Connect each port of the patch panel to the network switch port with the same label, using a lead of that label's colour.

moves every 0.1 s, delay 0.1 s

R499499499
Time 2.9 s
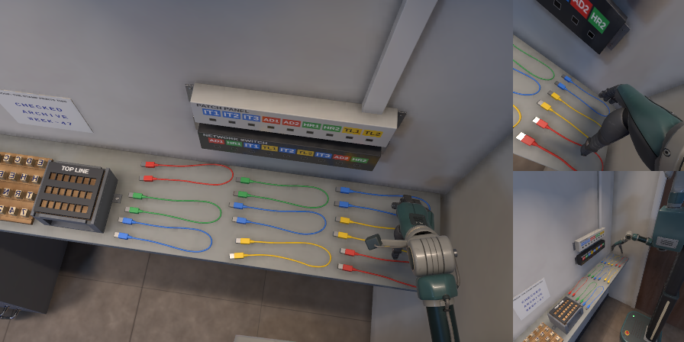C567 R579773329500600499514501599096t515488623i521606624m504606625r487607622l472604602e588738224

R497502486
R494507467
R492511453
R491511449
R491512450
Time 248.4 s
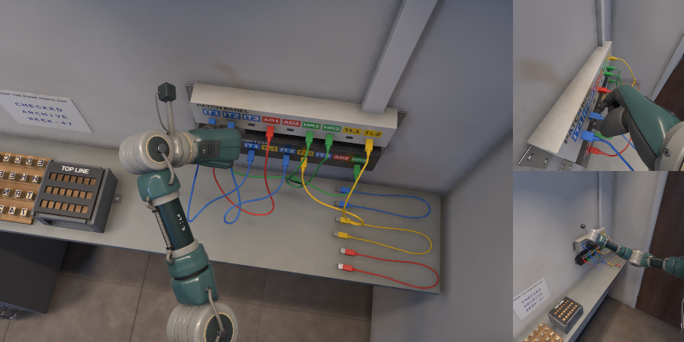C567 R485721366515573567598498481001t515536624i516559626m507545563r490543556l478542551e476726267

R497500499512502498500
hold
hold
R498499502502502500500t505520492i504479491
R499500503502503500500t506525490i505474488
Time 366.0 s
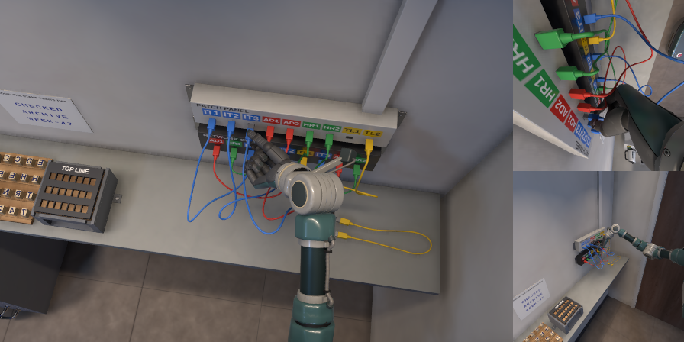C567 R497723361439505579498600492001t515535625i516558626m506544568r490541560l478540555e519726249

R500499501t501508497i502491497
R500499501t501509497i502490497m500500499r500500499l500501499
R498499501t502510497i502489496m500500498r500501498l500501498
R498499501t502511497i502488496m500500497r500501497
Rt502512497i502487496m500500497l500501498
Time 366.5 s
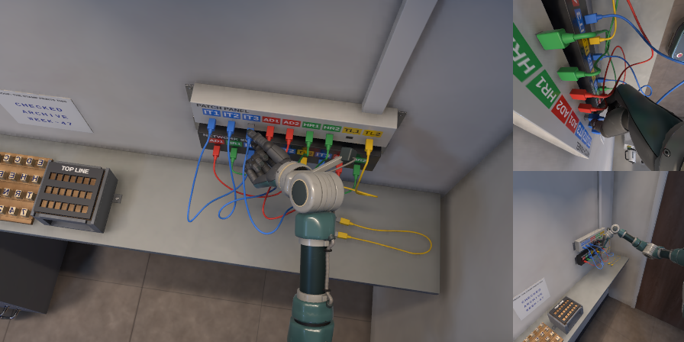C567 R497723362439505579497600492000t514535625i516557626m507544566r490542559l478541553e518725249

Rt502513497r499501498
Rm500501498l500501498
Rr500501499
hold
hold
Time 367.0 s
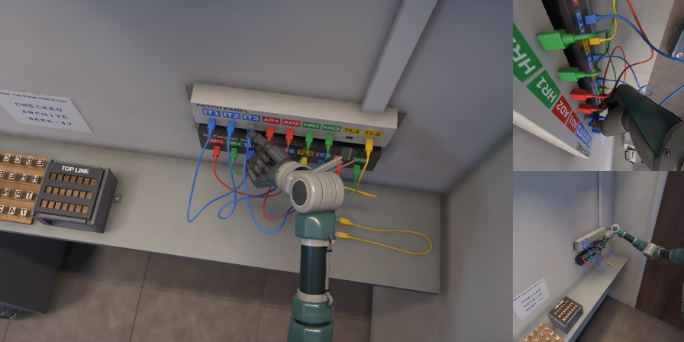C567 R497723362439505579497600492000t514536625i516558627m507545563r490543556l478542551e518725249

hold
R498498501t502515495i502484494
R498498502t503519493i503479492
R497498503t503520493
hold
R498499502r500500499
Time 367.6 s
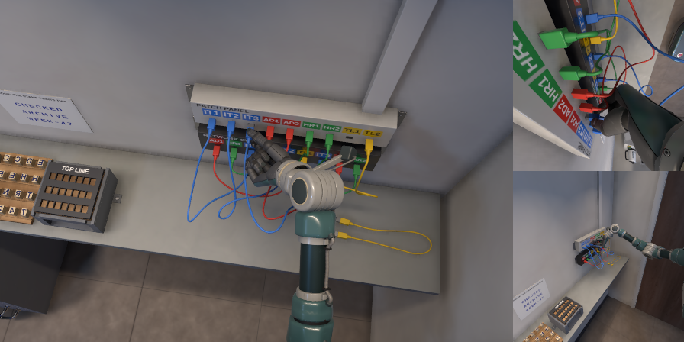C567 R497723362439505579498600492000t514537625i516558627m507545563r490543556l478542551e518725250

R499498502
R498499503
hold
R498499503
R498499504
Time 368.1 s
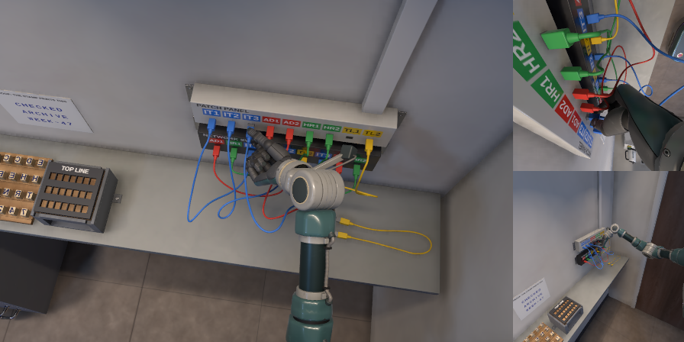C567 R497723363439505579497600492000t513537625i516558627m507545563r490543556l478542551e518725250

hold
hold
hold
R498498504499507499500t504522491i504475489
R497498505498515499500t505527488i506470486
R496498505499518500500t506528488i505469485
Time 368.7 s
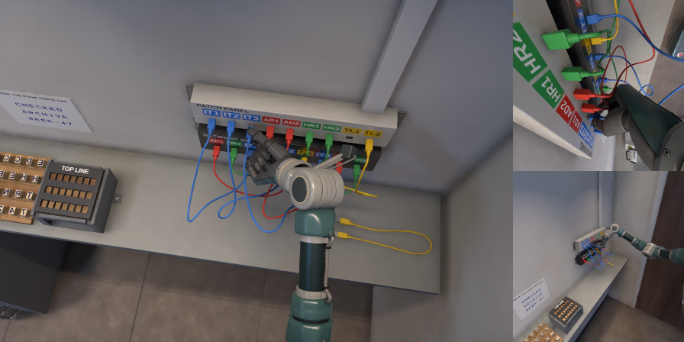C567 R498722363444506583497600491000t512538624i517558627m507545563r490543556l478542551e518725250

R495499507499518500500
R495499508499517499500e491509504
R493497509500515499500t507527488e468526516
R496499509500512500500e452534522
R499501510499508500500e461522518
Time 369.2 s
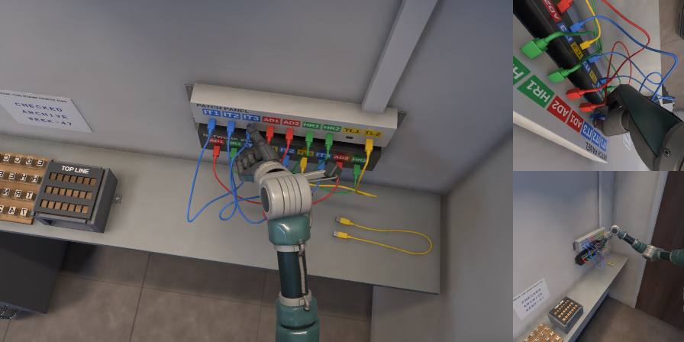C567 R497722365470508595495599490000t511539624i516559627m507545563r490543556l478542551e508735253

R500501510500504500500e481506511
Re493500506
hold
hold
hold
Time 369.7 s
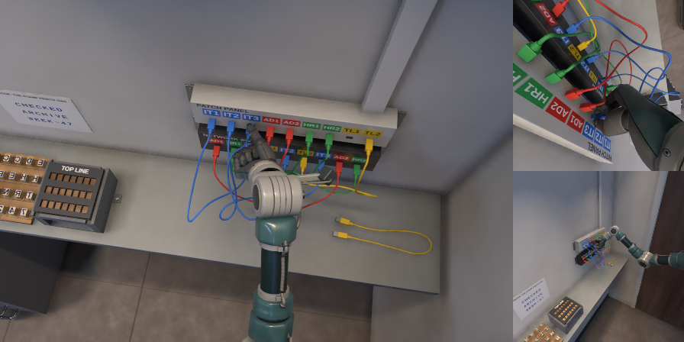C567 R497722365474509596494599489000t510539623i516559627m507545563r490543556l478542551e503737256

R499500504t508524490i506470486
R498500500t506513495i503482492m500500502r500499502l501498502e496504500
Rt505497499i500498497m500500505r500498507l501498506e495504501
R498499501t505490501i500507499m500499506r500498506
R497499498500501499500t504490501i499508500m500499508l500499504
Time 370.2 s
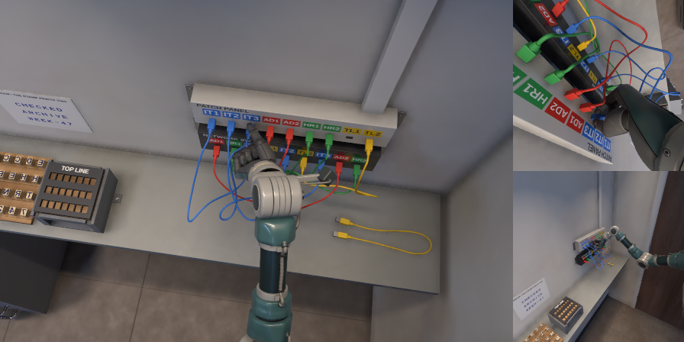C567 R497722366474509596494599489001t512536623i516559625m507545567r490542560l479540555e502739256

R496499495500501497500t504490501i499508500r500500503l500499503e494504501
R495500495499501497500t503491501i499503500m500499504r499499504l500500504e491505502
R494500495499501497500t501496500r499499504l500500504e492504502
Rt500501500i500499500r500499505
R498499497t499503500l501500500
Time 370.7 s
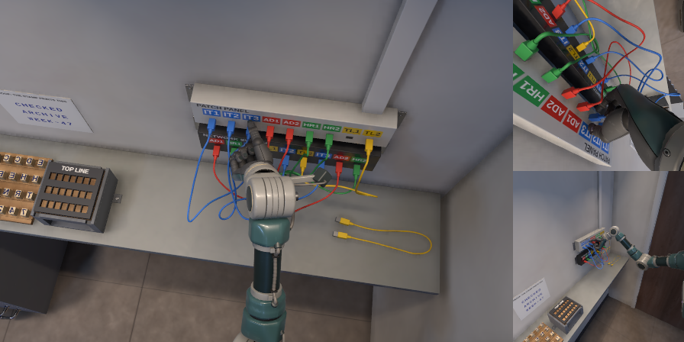C567 R496722364476511596499599489015t516525624i515567625m507543574r490540566l478539560e499741256

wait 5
Rr500500499
hold
R498499499r500500499
Rr500500499
Rr500501499
Rt500505500i500496500r500501499
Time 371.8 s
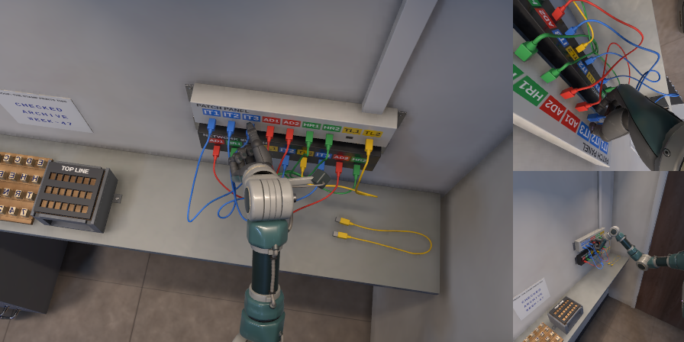C567 R496722364476511596499599489012t515528624i515566625m507543574r490540567l479539560e499741256

hold
Rt500505500i501496500
Rt500505500i501495500
Rt500505500
Rt500505500i500496500
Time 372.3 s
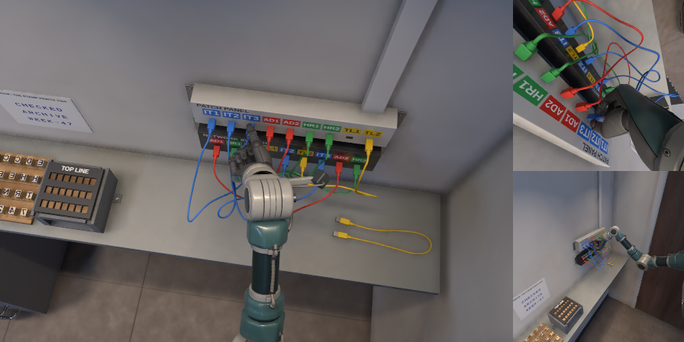C567 R496722364476511596499599489002t515534625i516560625m507543574r490540567l479539560e499741256

Rt500501500i500499500
R498499499t501513496i502488496m500500499r500500498l500500499
Rt502525490i504477490m500500497r500500497l500500497
Rt504532485i506470485r500500497
Rm500500497r500500497l501500497
Rm500500497r500500497
Rm500500497r500500497l501500498
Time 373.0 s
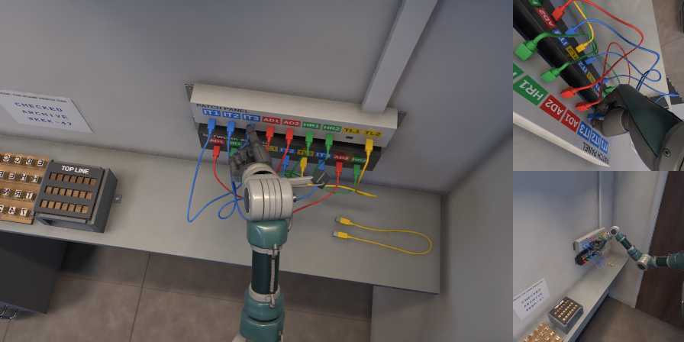C567 R496722364476511596499599489000t515537624i516557625m507543570r490540563l479539556e499741256

R498500501m500500497r500500497l500500498e494500504
R499500503e491500506
R499500504m500500497r500500497l500500498e491499507
R499500505e492499506
R499500507m500500497r500501498l500501498e491498507
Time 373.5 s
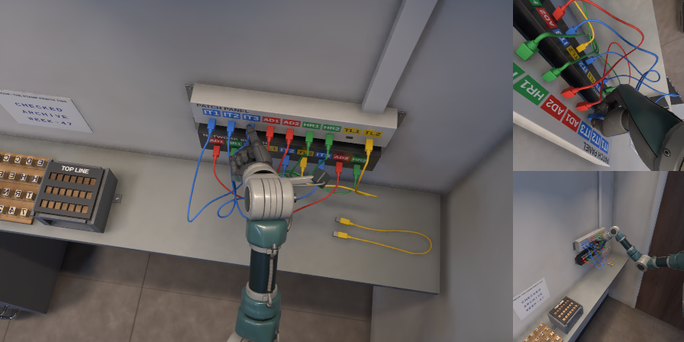C567 R496722364476511596499599489000t515537624i516558625m507544566r491540559l479540553e496741258

R499500508e491497507
R499500508e492497506
R499500509m500501499r499501499l500501499e494497505
Re496497504
R499501508
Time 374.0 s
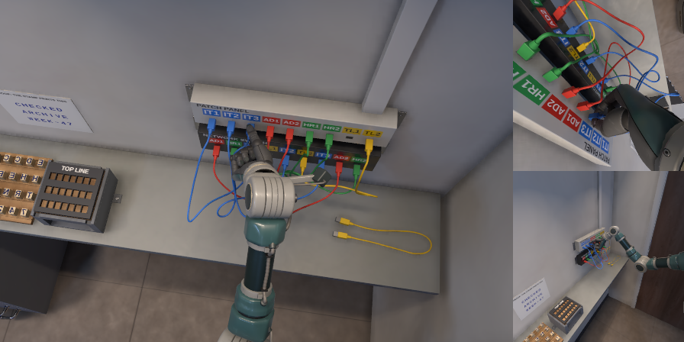C567 R496722364476511596499599488000t514538624i516558625m507544563r490541557l478541552e492741259

Rr500501499
hold
hold
R498500504t504526488i505473487r500501500
R498500500t503513495i503485494m499500502r500498502l500500502e495503501
R498499500t501497499i500500499m499499508r500498507l501497505
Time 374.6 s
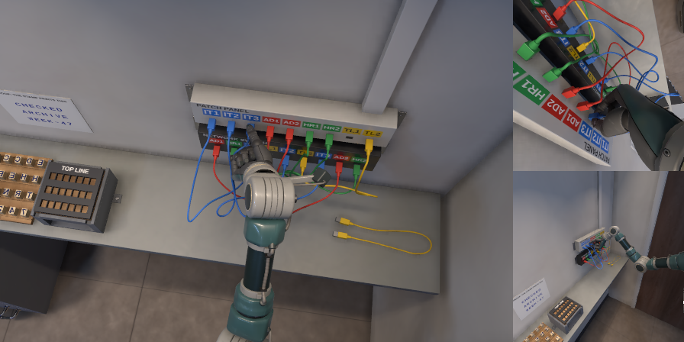C567 R496722364476511596498599489000t514537624i516558625m507545564r490542557l478541552e492742259

R498499500t501492500i499506500m499499510r500498508l501498504
R499498493t500492500i498507500r500500507l500499503e496504499
R501498483t500493501i498506501m500500504r500501505l500500502e497509495
R500497469t500498500i499502500r500500504
R499496459l500500502
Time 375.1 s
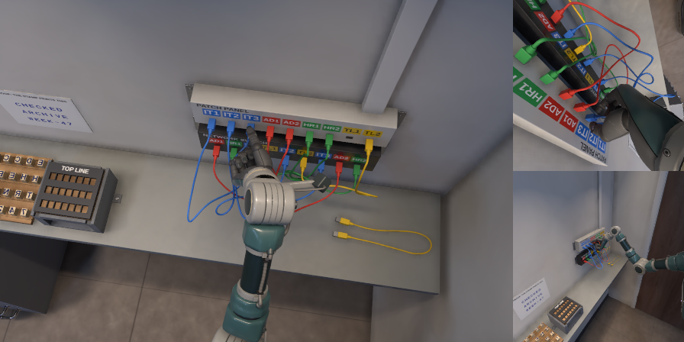C567 R496722358476511596499599489011t515528624i515565626m506543574r490541567l478539557e490746257

R496494451t500501500i500499500r500499500
R494493447r500500499l500500502
R493492445r500500498e506517479
R493493449l501500501e506514481
R495496467e503508488
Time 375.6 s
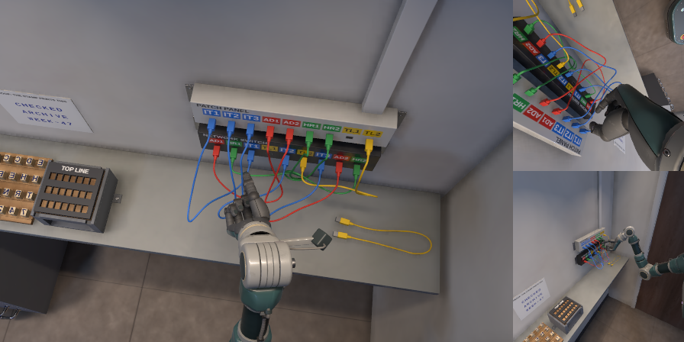C567 R494718331476510597499599489010t515529624i515564626m506543574r490540566l478539560e492756246

hold
hold
hold
hold
hold
